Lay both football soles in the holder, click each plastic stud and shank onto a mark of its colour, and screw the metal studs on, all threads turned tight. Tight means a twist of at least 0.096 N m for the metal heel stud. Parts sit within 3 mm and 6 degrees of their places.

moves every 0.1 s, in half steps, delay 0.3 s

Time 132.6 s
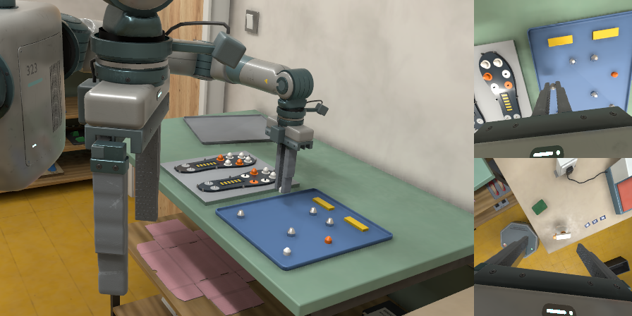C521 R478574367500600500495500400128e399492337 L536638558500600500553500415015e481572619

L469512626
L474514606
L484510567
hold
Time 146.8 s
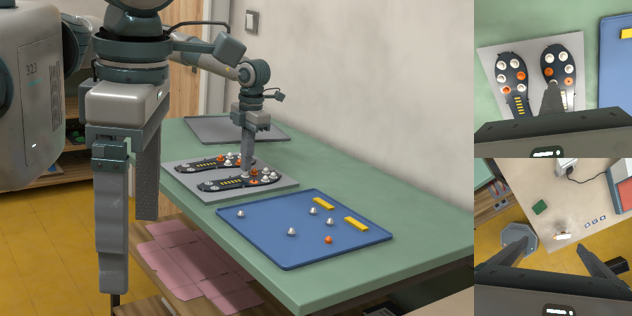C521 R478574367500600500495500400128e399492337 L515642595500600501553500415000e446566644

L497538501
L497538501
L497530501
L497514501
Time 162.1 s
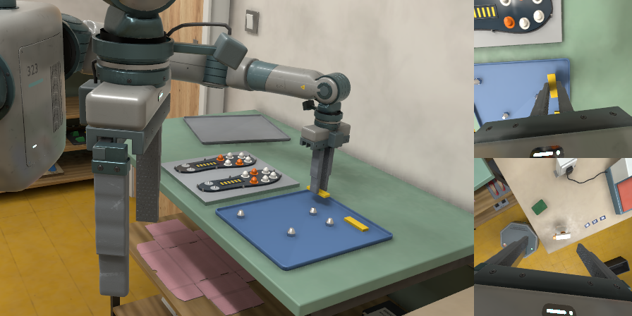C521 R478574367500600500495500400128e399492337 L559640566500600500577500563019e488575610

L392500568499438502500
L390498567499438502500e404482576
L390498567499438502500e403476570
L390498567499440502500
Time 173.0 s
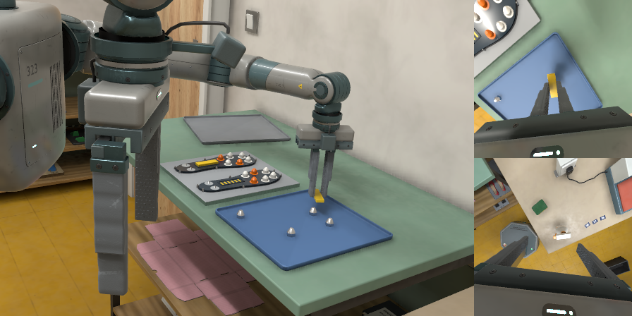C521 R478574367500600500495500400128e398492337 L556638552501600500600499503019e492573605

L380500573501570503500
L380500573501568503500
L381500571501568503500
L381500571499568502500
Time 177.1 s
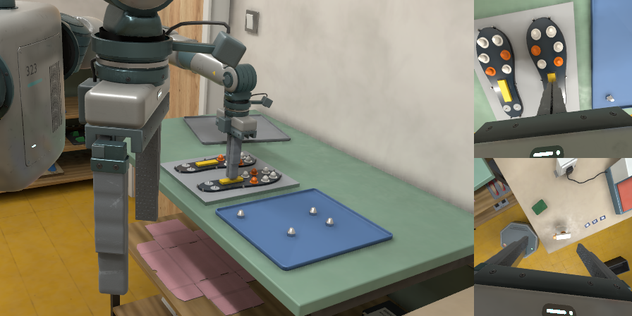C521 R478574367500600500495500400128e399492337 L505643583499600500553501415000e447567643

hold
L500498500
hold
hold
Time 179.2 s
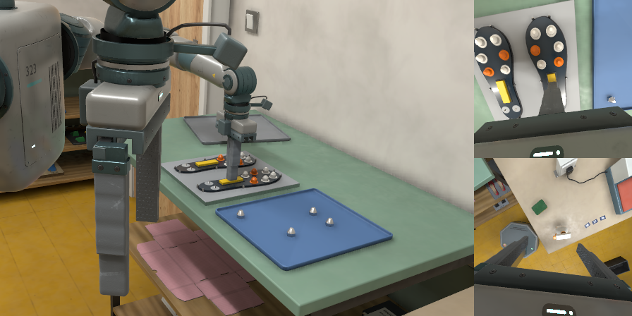C521 R478574367500600500495500400128e399492337 L505645583499600500553501415000e447568643

L497488498
L496472495500494500500
L501460479500458500500
L503460460500418500500
L506472443500388500500
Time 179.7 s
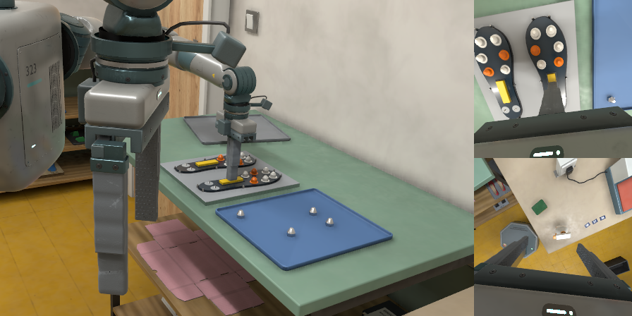C521 R478574367500600500495500400128e399492337 L505645583499600500553501415000e447568643

L507486437500374500530e554510472
L508494435500370500500e555514470
L507498434500368500500
L505498436500368500500
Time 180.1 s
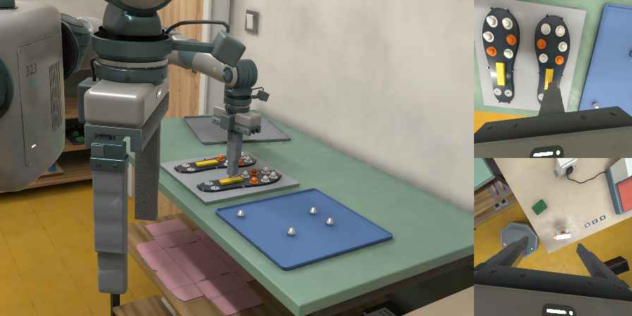C521 R477573367500600500495500400128e399492337 L505639578499600500579501439000e450568641

L507498434498368499500
L507498437498368499500
L508500435500368500500
L507500437500368500500
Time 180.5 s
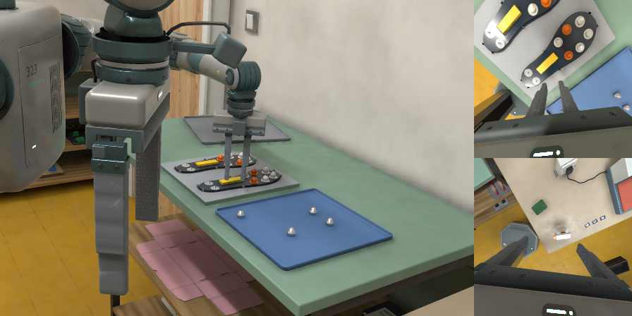C521 R478574367500600500495500400128e399492337 L507638567499600500600501508030e459571636

L508500435500368500500e552522456
L507504437500368500500
L505510436500368500500
L505516436500366500500
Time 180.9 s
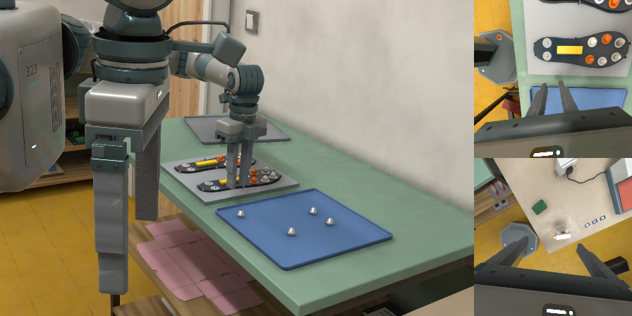C521 R478573367500600500495500400128e399492337 L509638556499600500568501573030e467575630

L507524434501364498500
L507524441501378498500
L505516461501418498500
hold
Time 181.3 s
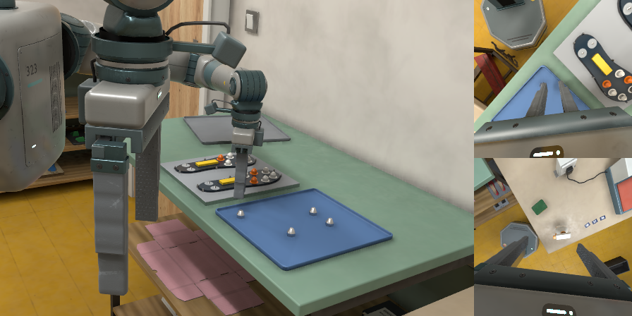C521 R478574367500600500495500400128e399492337 L510640546500600499500501600030e475580623

L499500495498486499500
L497500501
hold
hold
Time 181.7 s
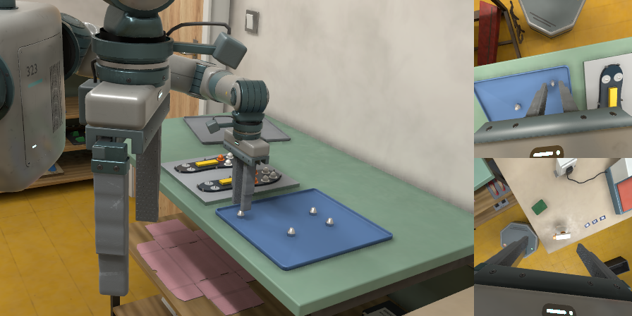C521 R478574367500600500495500400128e399492337 L511643538500600500448500586030e480585616

L499512502
L499528502
L496536502
L496532502
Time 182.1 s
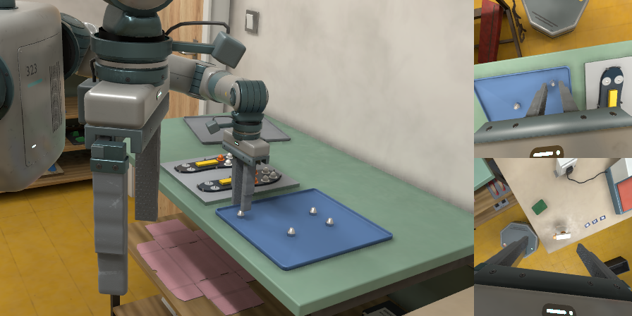C521 R478574367500600500495500400128e399492337 L511643538501600500447501585030e479586616

L499520502
hold
hold
hold
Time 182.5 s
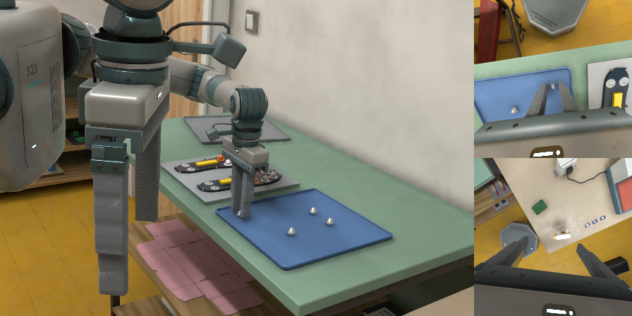C521 R478574367500600500495500400128e399492337 L511648538500600500447501585030e478588616

L497498501500500500470
hold
hold
hold
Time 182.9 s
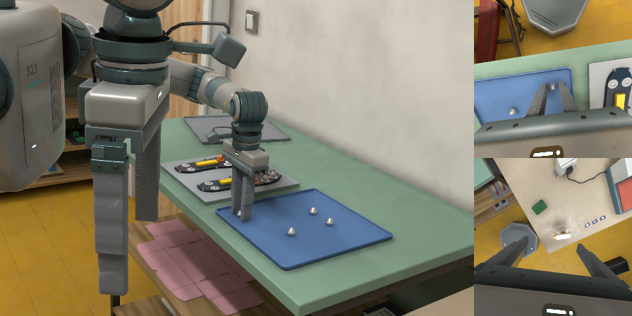C521 R478574367500600500495500400128e399492337 L511649538501600500447501585030e478588616

hold
L497496501
L497486501
L497470501
L492454514500496500500e500472512
L476442544500482500500e477460540
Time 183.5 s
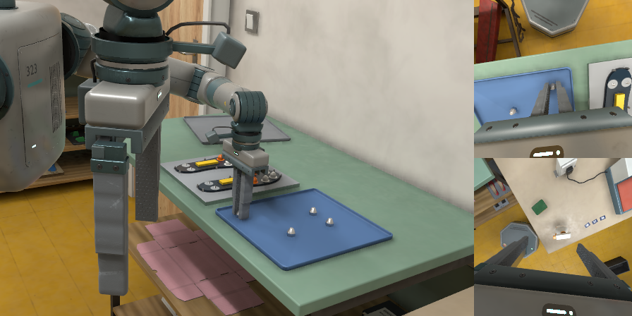C521 R478574367500600500495500400128e399492337 L511649538500600500447501585017e478588616

L457444577500468500500
L444462599500458500500
L438480605500456500500
L438494608501454503500
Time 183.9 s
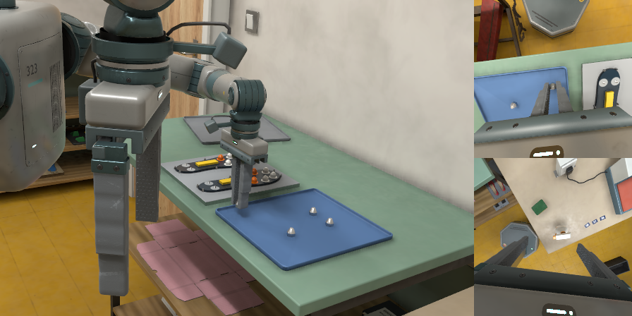C521 R478574367500600500495500400128e399492337 L510642541501600500443501582017e478585618

L439498606501454503500
L439498606500454500500
L438498605500454500500
L438498605500454500500
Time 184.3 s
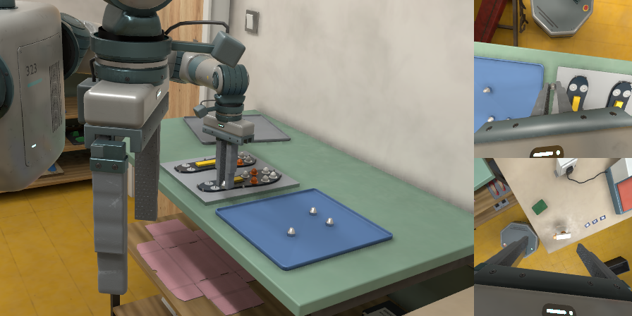C521 R477573367500600500495500400128e399492337 L500638558501600500424501565017e463579632

L439498606502454501500
L439498606502454501500
L441500604502454501500
L439500603500454500500
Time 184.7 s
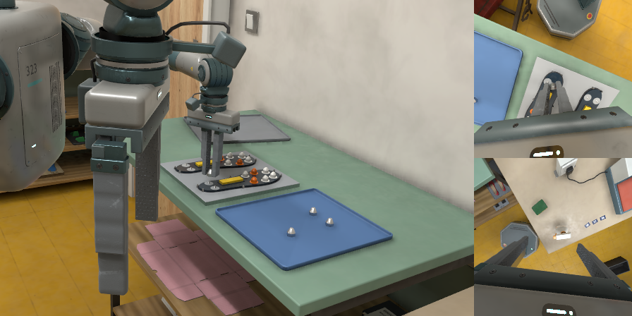C521 R477573367500600500495500400128e399492337 L490638576501600499410501543017e443571644

L438504605500456500500
L438508605500456500500
L447512594500460500500
L463508562500472500500e440460499
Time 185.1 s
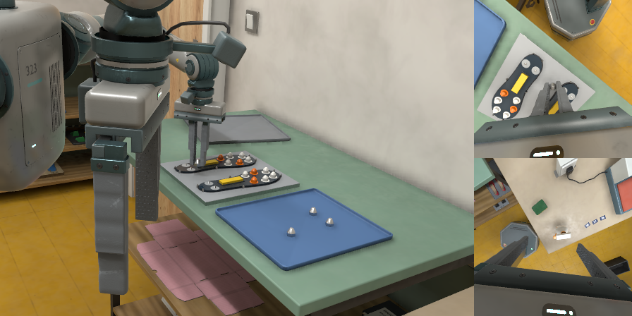C521 R478574367500600500495500400128e399492337 L480639593500600500402500518017e422558650

hold
hold
hold
hold
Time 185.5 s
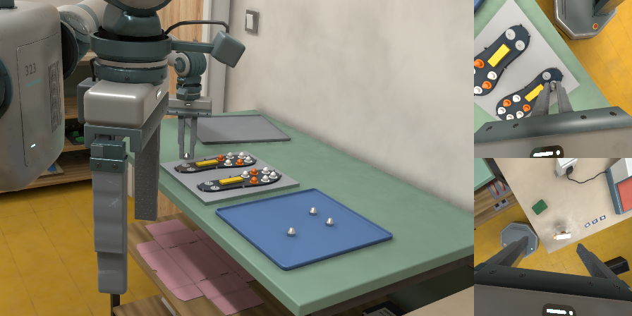C521 R477573367500600500495500400128e399492337 L472640607500600500400500498017e406546652

hold
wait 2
L498498499
hold
hold
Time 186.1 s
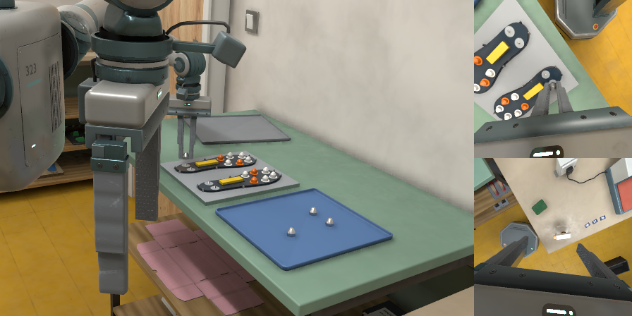C521 R478574367500600500495500400128e399492337 L472640607500600500400500497017e405546652

L497508501
L498516503
L498522503
L499520502
L497518501
L498514499
L498510499
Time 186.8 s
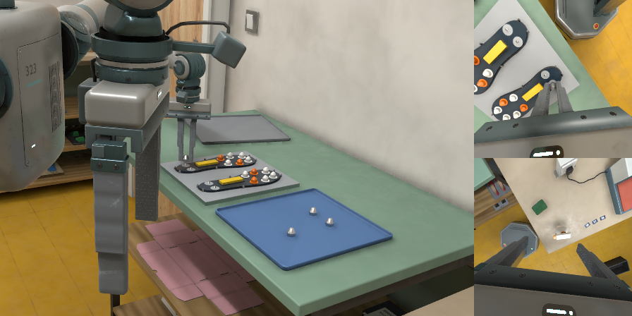C521 R478573367500600500495500400128e399492337 L472643607500600500400500497017e405546652

L497504501501508498500
L497502501500546500500
L497502501500590500500
L498502499500624500500
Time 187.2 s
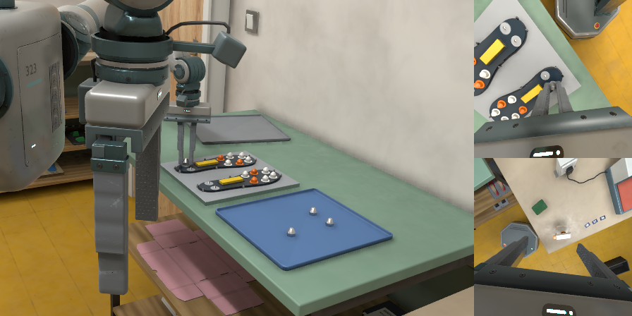C521 R478574367500600500495500400128e399492337 L472645607500600500400500497017e406547652

L498502499500640500500
L498502499500646500500
L498502499500646500500
L498502499500646500500
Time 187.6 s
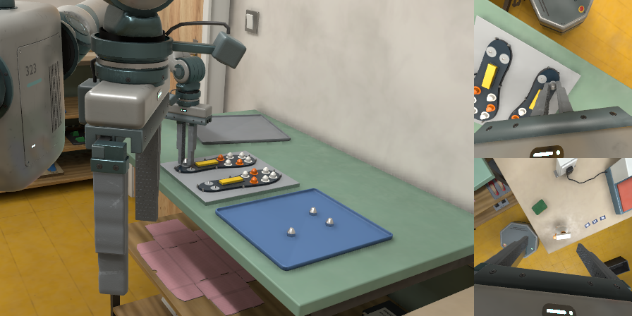C521 R478574367500600500495500400128e399492337 L472645607501600500410501543017e406546652

L498502499500646500500
L498502499500648500500
L497502498500648500500e499508502
L497502498500648500500
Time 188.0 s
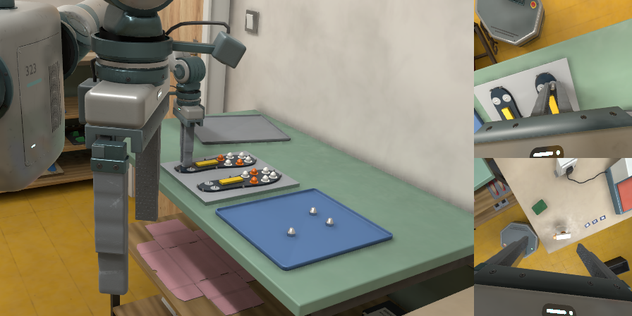C521 R478574367500600500495500400128e399492337 L472645607500600500470500595017e407546652

L497502498500650500500
L497502498500652500500
L497502498500654500500
L497502498500654500500
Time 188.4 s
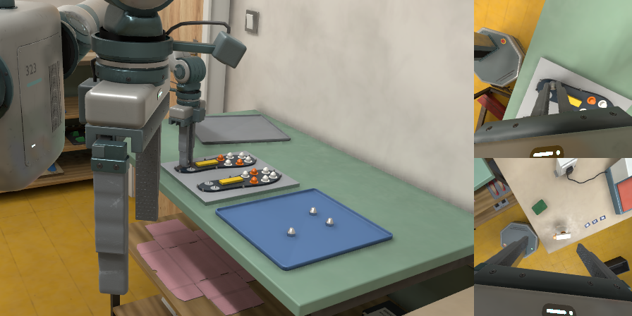C521 R478573367500600500495500400128e399492337 L472645607500600500550500587017e407546652

L497502498500654500500
L497502498500654500500
L497502498499654502500
L496502500500656500500
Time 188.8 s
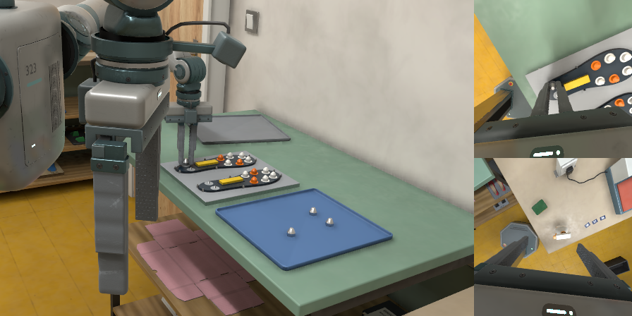C521 R478574367500600500495500400128e399492337 L472645607500600500598500519017e407546652

L496502500500656500500
L496502500500654500500
L496502500502654501500e499506502
L496502500502652501500
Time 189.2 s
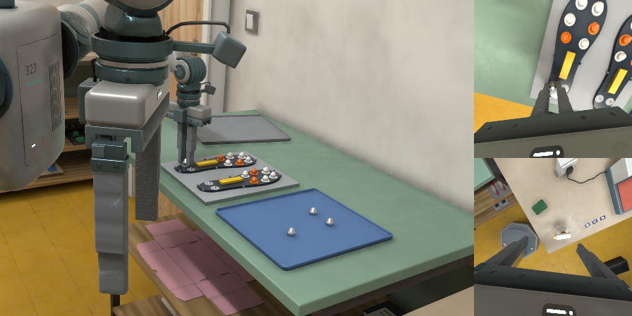C521 R478574367500600500495500400128e399492337 L472645607500600500578500437017e407546651

L496502500500652500500
L496502500500628500500
L496502500500584500500
hold
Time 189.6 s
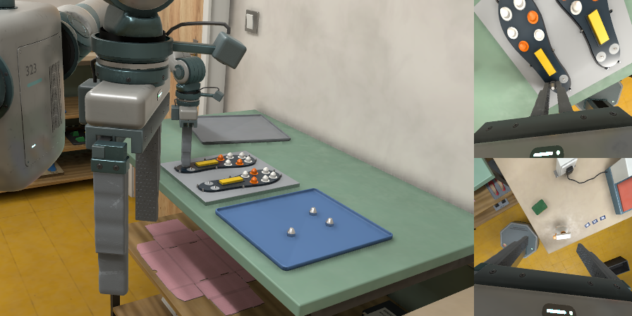C521 R478574367500600500495500400128e399492337 L472645607500600501503501400017e407545651

hold
hold
hold
L496502500501502503510
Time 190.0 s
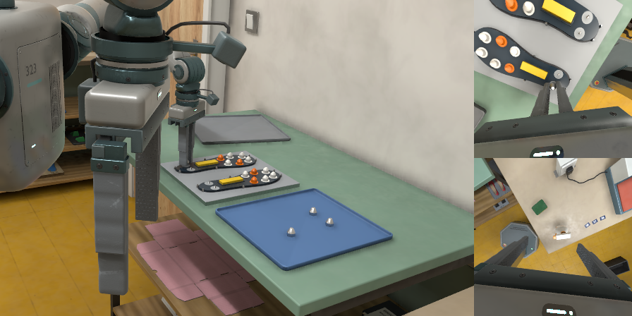C521 R478574367500600500495500400128e399492337 L472645607501600500458501409017e407545651

L496502500501500503506
L497498501500496500500
L500488500500456500500
L500476500500410500500
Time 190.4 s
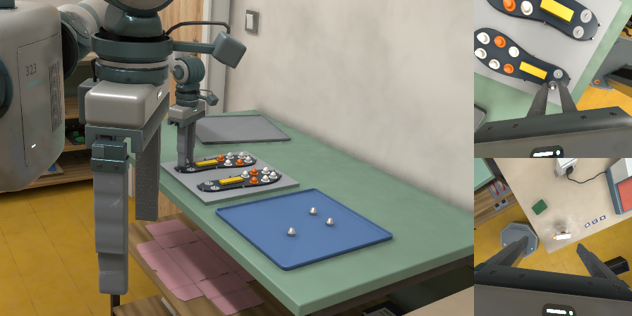C521 R478574367500600500495500400128e399492337 L472646607500600500457500410027e407545651

L499476497500372500500
L498484499500358500500
L498494499500354500500
L498498499500354500500
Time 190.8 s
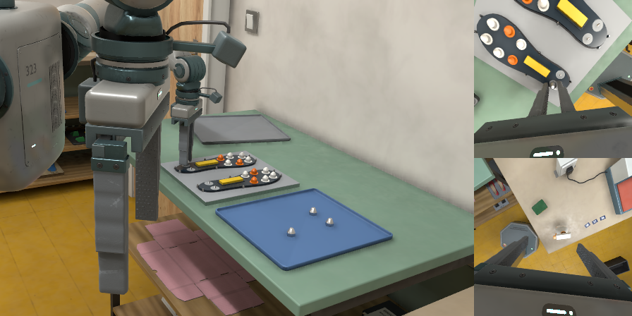C521 R478573367500600500495500400128e399492337 L472644607500600500484500401023e407545651

L498498499500352500500
L498498499500352500500e500508500
L498498499500354500500
L498500499500354500500
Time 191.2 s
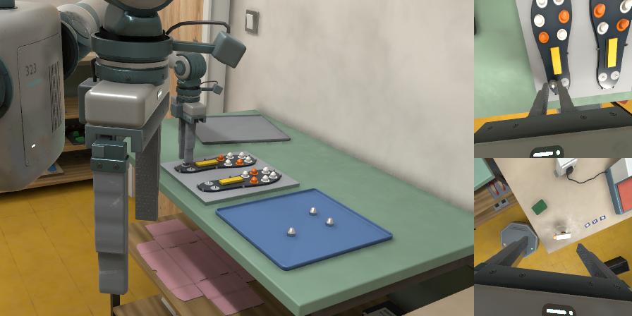C521 R478573367500600500495500400128e399492337 L472643607499600500562501421023e407544651

L497500501500354500500
L498498499500352500500
L498498499500352500500
L498498499500354500500
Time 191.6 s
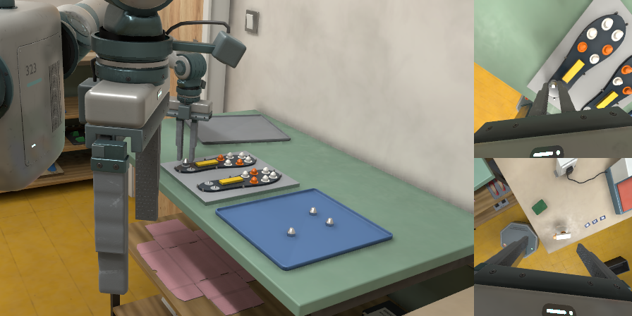C521 R478573367500600500495500400128e399492337 L472643607499600500600501492023e406545651

L498498499500354500500
L497498501500354500500e498506499
L500498500500352500500
L500498500501352498500
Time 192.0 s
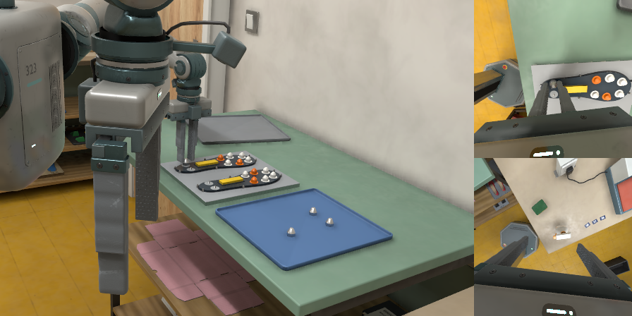C521 R478574367500600500495500400128e399492337 L472643607499600499573501569023e406545651

L498500499500354500500
L498498499500354500500
L497498501500354500500
L499498502500352500500
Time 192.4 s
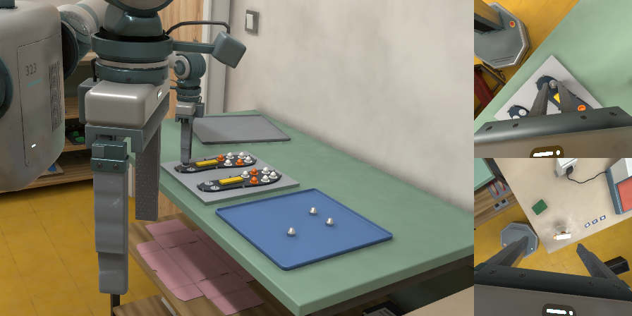C521 R478573367500600500495500400128e399492337 L472643607500600499498501600023e406545651

L497500501500354500500
L498508499500354500500
L498516499500356500500e506514501
L498516499500390500500e506516501
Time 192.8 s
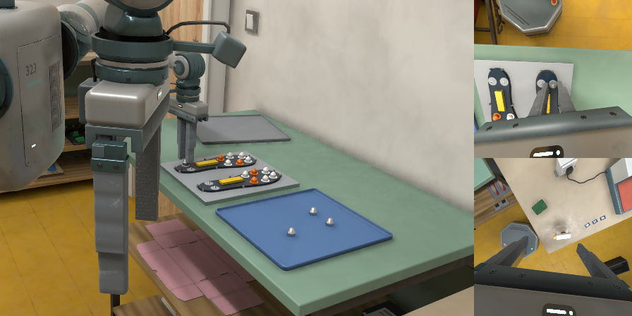C521 R478573367500600500495500400128e399492337 L472643607501600499425501566023e405545651

L498510499500436500477
L498504499502474501500
hold
hold
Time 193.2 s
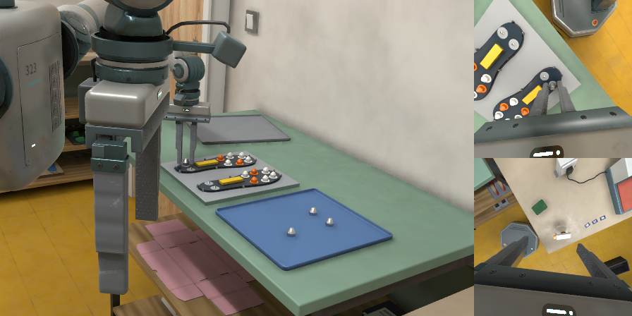C521 R478573367500600500495500400128e399492337 L472645607501600500400501499023e406546652

L497502501500504500500
L497502501500538500500
L498502499500584500500
L497502498500622500500
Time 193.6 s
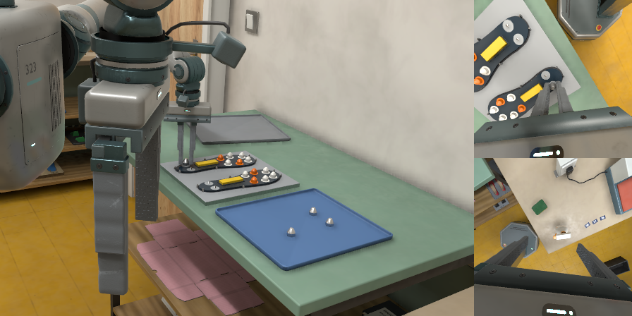C521 R478574367500600500495500400128e399492337 L472645607501600501400501492017e406547652

L497502498500640500500
L497502498499646502500
L497502498499648502500
L497502498499650502500
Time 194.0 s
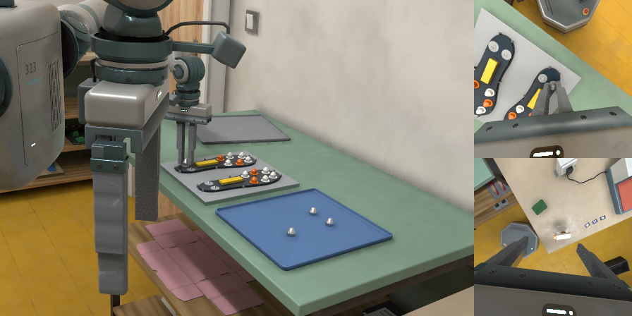C521 R478574367500600500495500400128e399492337 L472645607501600500407501536017e406547652

L497502498500650500500
L497502498500650500500
L497502498500650500500e503508499
L497502498500650500500
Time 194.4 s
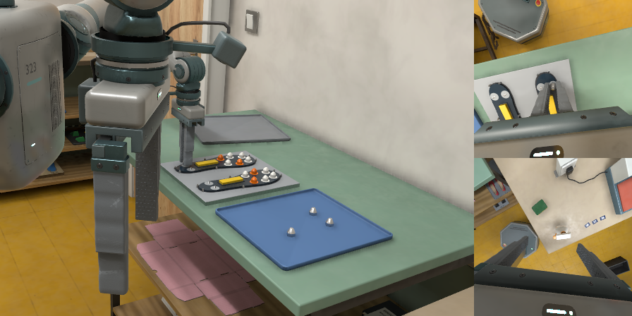C521 R478574367500600500495500400128e399492337 L472645607500600500463500593017e406546652

L497502498500650500500
L497502498500650500500
L497502498500650500500
L497502498500650500500
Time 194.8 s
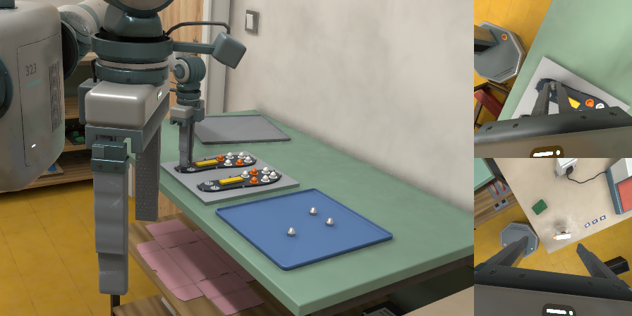C521 R478574367500600500495500400128e399492337 L472645607500600500543500590017e407546652

L497502498499650502500
L497502498499648502500
L497502498500648500500
L497502498500650500500
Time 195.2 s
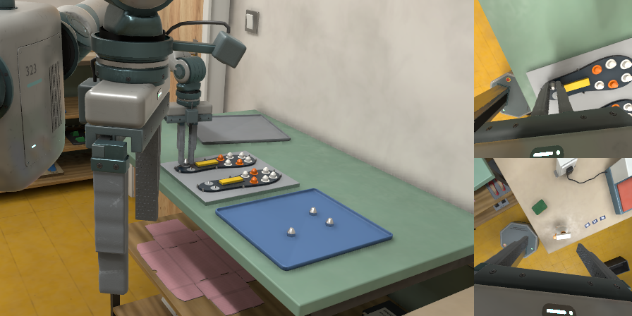C521 R478573367500600500495500400128e399492337 L472645607500600500596500528017e407546652

L496502500500650500500
L496502500500650500500e500508500
L496502500500650500500
L496502500502650501500
